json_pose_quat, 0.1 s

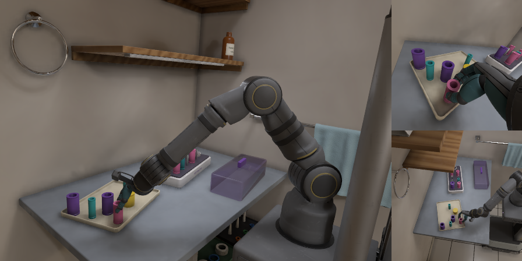R 514 273 57, 33 36 -87, 73 -68 0, 24, tips 13 20 104, 18 56 105, 3 56 105. Base. Camera -79 692 466, 60 -77 -23, -78 -62 6
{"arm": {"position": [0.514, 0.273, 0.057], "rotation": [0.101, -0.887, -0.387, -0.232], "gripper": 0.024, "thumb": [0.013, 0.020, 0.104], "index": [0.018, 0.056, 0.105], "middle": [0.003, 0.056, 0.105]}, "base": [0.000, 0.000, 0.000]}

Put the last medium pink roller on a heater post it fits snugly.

{"arm": {"position": [0.514, 0.273, 0.058], "rotation": [0.100, -0.887, -0.387, -0.232], "gripper": 0.008, "thumb": [0.013, 0.031, 0.102], "index": [0.018, 0.050, 0.103], "middle": [0.004, 0.054, 0.104]}}
